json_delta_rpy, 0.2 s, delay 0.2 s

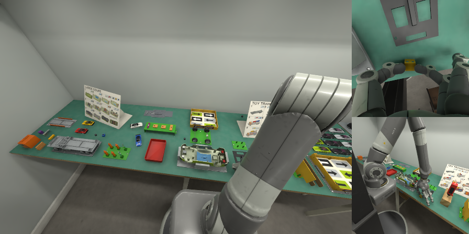R 324 -250 25, -2 -7 -100, -29 -95 7, 20, tips 0 -24 158, 30 109 169, 0 20 160, -30 112 167. Base. Camera 21 163 812, 70 5 -71, 8 -100 0

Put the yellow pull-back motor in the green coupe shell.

{"arm": {"position": {"x": 0.1, "y": 0.9, "z": 33.6}, "grip": 0.04, "index": {"index_x": 0.0, "index_y": -3.1, "index_z": 1.5}, "ring": {"ring_x": 0.0, "ring_y": -4.9, "ring_z": 3.1}}}
